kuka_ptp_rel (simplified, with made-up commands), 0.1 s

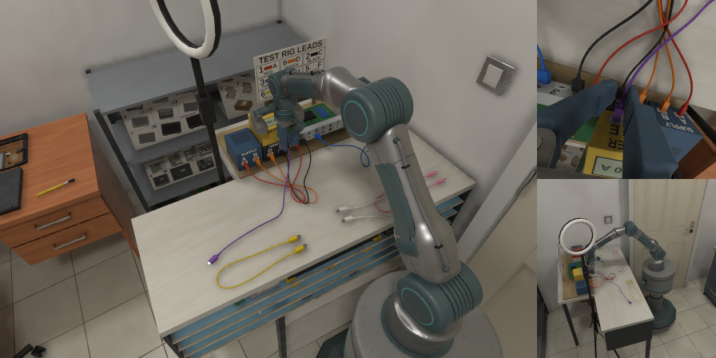R joints -2 36 78 -1 63 4, 674 20 100, 4 -1 -100, 2 100 -1, 16. Torso joints 90. Base. Camera -101 427 873, 63 -27 -73, -45 -89 -6

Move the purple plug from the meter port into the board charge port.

PTP_REL {A1 0.01, A2 0.02, A3 -0.09, A4 -0.01, A5 0.10, A6 0.02}
GRIP(0.2)
